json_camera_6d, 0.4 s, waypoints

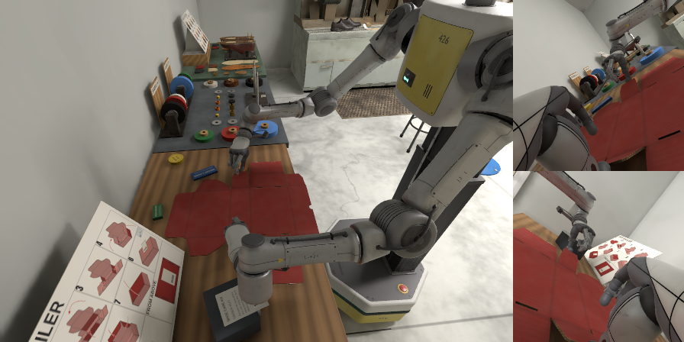R -70 8 1009, -11 97 21, -24 17 -95, 31, tips 14 16 122, 17 81 123, 7 47 80, -11 43 72. L -55 211 771, -16 35 92, 32 90 -29, 23, tips 16 -24 121, 17 -81 124, 7 -47 80, -11 -44 71. Base. Camera 715, -2 -76 -65
{"right": {"position": [-0.070, 0.008, 1.009], "rotation": [0.964, 0.158, -0.216, -0.242, 0.174, -0.955], "gripper": 0.031, "thumb": [0.014, 0.016, 0.122], "index": [0.017, 0.081, 0.123], "middle": [0.007, 0.047, 0.080], "ring": [-0.011, 0.043, 0.072]}, "left": {"position": [-0.055, 0.211, 0.771], "rotation": [0.935, -0.246, 0.254, 0.316, 0.903, -0.291], "gripper": 0.023, "thumb": [0.016, -0.024, 0.121], "index": [0.017, -0.081, 0.124], "middle": [0.007, -0.047, 0.080], "ring": [-0.011, -0.044, 0.071]}, "base": [0.000, 0.000, 0.000]}

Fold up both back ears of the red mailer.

{"right": {"position": [-0.070, 0.007, 1.007], "rotation": [0.964, 0.151, -0.217, -0.244, 0.186, -0.952], "gripper": 0.017, "thumb": [0.017, 0.031, 0.120], "index": [0.016, 0.080, 0.123], "middle": [0.007, 0.047, 0.080], "ring": [-0.011, 0.043, 0.071]}, "left": {"position": [-0.055, 0.210, 0.770], "rotation": [0.936, -0.246, 0.252, 0.318, 0.898, -0.304], "gripper": 0.017, "thumb": [0.016, -0.029, 0.121], "index": [0.017, -0.081, 0.124], "middle": [0.007, -0.047, 0.080], "ring": [-0.011, -0.044, 0.071]}, "base": [0.000, 0.000, 0.001]}
